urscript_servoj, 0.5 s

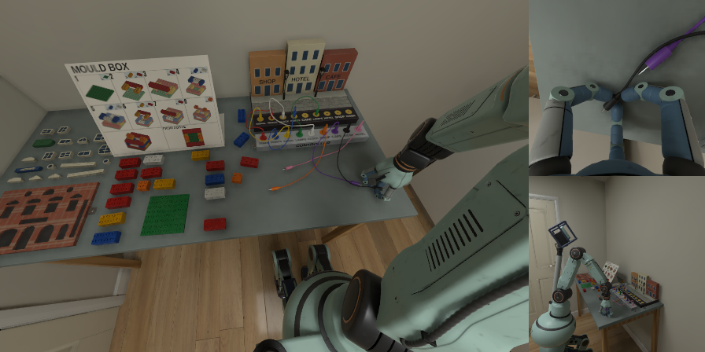R joints 37 8 128 12 36 -33, 272 -211 -1, 0 0 -100, 98 -21 0, 16, tips 0 -16 132, 14 8 132, -14 8 132. Torso joints 139. Base. Camera 51 202 552, 49 -6 -87, -12 -99 0
servoj([0.6371, 0.1335, 2.2344, 0.2057, 0.6246, -0.5820])
rq_move(227)
set_thumb([0.000, -0.016, 0.132])
set_index([0.014, 0.008, 0.132])
set_middle([-0.014, 0.008, 0.132])
set_torso([0.139])
set_base([0.000, 0.000, 0.0000])

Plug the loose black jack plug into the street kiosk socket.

servoj([0.6421, 0.1069, 2.2268, 0.1973, 0.6610, -0.5771])
rq_move(255)
set_thumb([0.000, -0.011, 0.130])
set_index([0.007, 0.004, 0.128])
set_middle([-0.007, 0.004, 0.128])
